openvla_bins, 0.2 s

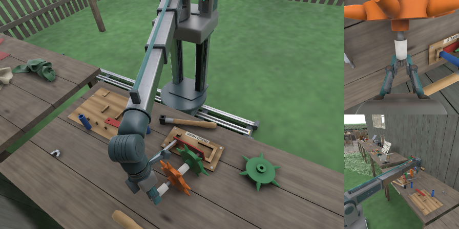R -58 264 603, 24 79 57, 65 30 -69, 18. Base. Camera 1465, -7 -64 -76

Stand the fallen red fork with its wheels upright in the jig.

133 125 131 128 128 128 48 128 128 128
